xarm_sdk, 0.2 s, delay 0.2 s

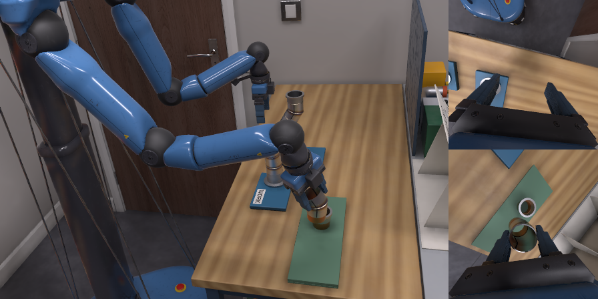R 669 -182 159, 21 30 -93, 60 71 36, 52. L 457 350 122, 0 0 -100, 0 100 0, 94. Base. Camera 747 -1130 873, -25 83 -51, 97 22 -12
right.set_servo_cartesian([669.1, -182.3, 159.2, 158.7, -1.6, 140.4])
right.set_gripper_position(467)
left.set_servo_cartesian([457.3, 349.5, 121.7, 180.0, 0.0, -180.0])
left.set_gripper_position(850)
base.move(0.0, 0.0, 0.0)

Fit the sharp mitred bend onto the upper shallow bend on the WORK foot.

right.set_servo_cartesian([644.7, -166.1, 200.0, 159.5, -7.5, 124.7])
right.set_gripper_position(350)
left.set_servo_cartesian([457.2, 349.5, 121.7, 180.0, 0.0, -180.0])
